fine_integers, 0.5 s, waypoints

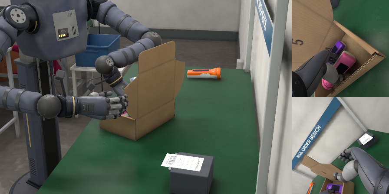R 589 -222 965, -2 100 -9, 100 1 -3, 48, tips 15 15 124, 21 78 125, 4 78 125, -13 79 121, -28 81 109. L 464 -8 791, -10 33 -94, -99 5 12, 34, tips 15 -21 124, 21 -69 125, 5 -71 125, -12 -75 121, -27 -67 109. Base. Camera 1456 -1182 1478, -57 73 -37, 79 61 -1
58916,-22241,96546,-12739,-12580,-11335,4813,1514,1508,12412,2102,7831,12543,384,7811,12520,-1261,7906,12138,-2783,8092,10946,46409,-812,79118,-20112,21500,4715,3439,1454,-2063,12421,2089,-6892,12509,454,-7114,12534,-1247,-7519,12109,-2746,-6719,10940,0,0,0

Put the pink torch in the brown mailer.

58939,-22240,96554,-12742,-12584,-11333,4794,1516,1517,12413,2146,7831,12530,387,7815,12516,-1258,7923,12141,-2762,8073,10944,46427,-906,79086,-20335,22355,7742,1950,1369,-4765,11623,2110,-5736,12175,484,-6326,12313,-1252,-7059,12061,-2733,-6522,10936,-1,1,1
